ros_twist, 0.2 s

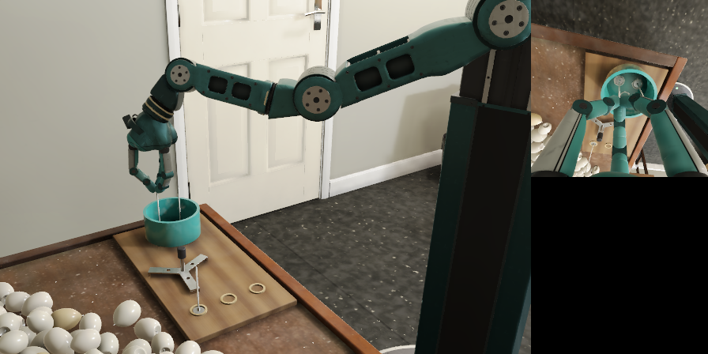R 409 -543 128, 0 0 -100, -79 62 0, 0, tips 0 -7 151, 7 4 150, -7 4 150. Camera 1100 284 624, -72 -56 -41, -62 79 0

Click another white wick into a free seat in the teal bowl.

twist: {linear: {x: 0.000, y: 0.000, z: 0.000}, angular: {x: 0.00, y: 0.00, z: 0.00}}
gripper: {position: 0.000}
thumb: {thumb_x: 0.000, thumb_y: 0.000, thumb_z: 0.000}
index: {index_x: -0.008, index_y: -0.004, index_z: -0.006}
middle: {middle_x: 0.005, middle_y: -0.002, middle_z: 0.000}
